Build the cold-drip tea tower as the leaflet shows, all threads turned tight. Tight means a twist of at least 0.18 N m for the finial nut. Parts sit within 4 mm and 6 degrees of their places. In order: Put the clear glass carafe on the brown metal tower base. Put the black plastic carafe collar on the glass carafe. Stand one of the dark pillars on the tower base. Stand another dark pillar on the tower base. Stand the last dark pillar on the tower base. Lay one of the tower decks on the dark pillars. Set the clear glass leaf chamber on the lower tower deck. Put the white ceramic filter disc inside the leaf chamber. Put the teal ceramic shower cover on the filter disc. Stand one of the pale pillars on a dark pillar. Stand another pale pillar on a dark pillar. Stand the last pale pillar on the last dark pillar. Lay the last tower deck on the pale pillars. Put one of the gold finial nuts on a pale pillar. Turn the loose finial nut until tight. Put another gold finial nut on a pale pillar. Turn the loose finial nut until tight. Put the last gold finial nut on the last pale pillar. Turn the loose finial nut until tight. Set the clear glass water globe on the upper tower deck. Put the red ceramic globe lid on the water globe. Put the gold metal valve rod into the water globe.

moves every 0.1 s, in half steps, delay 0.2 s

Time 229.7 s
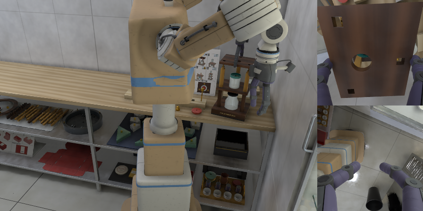C529 R568602434500600500507500400033t500475646i500524647e537523390 L601628606501600501545498589126t500577645i500429647e555540630

L498508500
L496508499
L496508501
L496508501
L498508500
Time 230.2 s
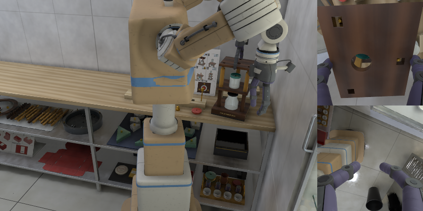C529 R568602434500600500507500400033t500475646i500524647e537523390 L601632606501600501545499589126t500577645i500429647e556542630

L498508500
L498508500
L496508499
L496508499
L498508501
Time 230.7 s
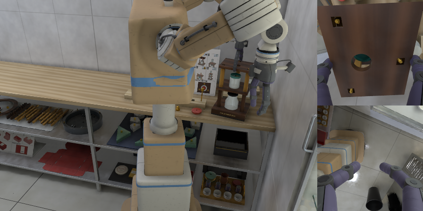C529 R568602434500600500507500400033t500475646i500524647e537523390 L601635606501600501545499589126t500577645i500429647e556544630

L498506501
L498496500
hold
hold
hold
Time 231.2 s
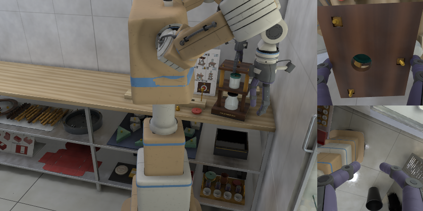C529 R568602434500600500507500400033t500475646i500524647e537523390 L601636606502600501545499589126t500577645i500429647e557544630

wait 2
Lt500469507i500546504
Lt500486505i500520505
Lt500501500i500499500
Lt500502499i500498500
Lt500504498i500496499
Lt500511492i500487492
Li500486491
Lt500506495i500490493
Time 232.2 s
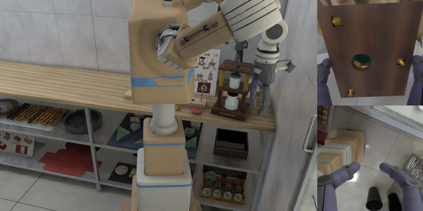C529 R568602434500600500507500400033t500475646i500524647e537523390 L601636606501600501545499589126t500581643i500424646e556544630

Lt500500499i500496498
Lt500498501
hold
hold
hold
hold
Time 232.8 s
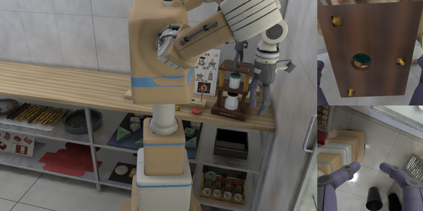C529 R568602434500600500507500400033t500475646i500524647e537523390 L601636606501600501545499589126t500587638i500413639e556544630

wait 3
L496486499
L496468499
L496452499
L496442499
L496444501
L496452499
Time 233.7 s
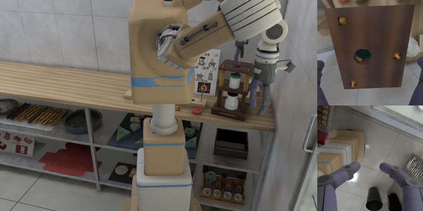C529 R568602434500600500507500400033t500475646i500524647e537523390 L601627606502600500545499589126t500587638i500413639e555540630

L498470500
hold
hold
hold
hold
